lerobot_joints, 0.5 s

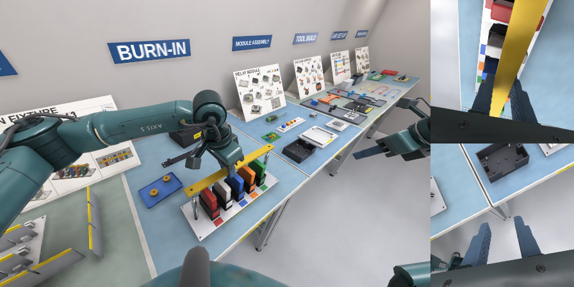R joints 118 102 -106 109 -88 72 -6, 410 -486 179, 49 13 -86, 25 -97 0, 35. L joints 88 12 -82 99 -96 83 28, 412 -75 151, 10 -25 -96, 86 50 -4, 24. Torso joints 403. Base. Camera 115 -9 484, 78 -8 -62, -10 -100 0
{"right_j1.pos": 117.8, "right_j2.pos": 101.5, "right_j3.pos": -105.9, "right_j4.pos": 109.4, "right_j5.pos": -88.0, "right_j6.pos": 72.0, "right_j7.pos": -6.2, "right_grip.pos": 31, "left_j1.pos": 88.4, "left_j2.pos": 11.8, "left_j3.pos": -82.4, "left_j4.pos": 99.4, "left_j5.pos": -95.5, "left_j6.pos": 82.8, "left_j7.pos": 28.0, "left_grip.pos": 21, "t1.pos": 403.3, "forward.pos": 0.0, "left.pos": 0.0, "turn_left.pos": 0.0}

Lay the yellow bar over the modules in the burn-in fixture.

{"right_j1.pos": 117.8, "right_j2.pos": 101.5, "right_j3.pos": -105.9, "right_j4.pos": 109.5, "right_j5.pos": -88.0, "right_j6.pos": 72.0, "right_j7.pos": -6.2, "right_grip.pos": 31, "left_j1.pos": 87.6, "left_j2.pos": 11.8, "left_j3.pos": -83.9, "left_j4.pos": 101.1, "left_j5.pos": -98.5, "left_j6.pos": 81.4, "left_j7.pos": 29.6, "left_grip.pos": 8, "t1.pos": 403.3, "forward.pos": -0.2, "left.pos": 0.2, "turn_left.pos": 0.0}
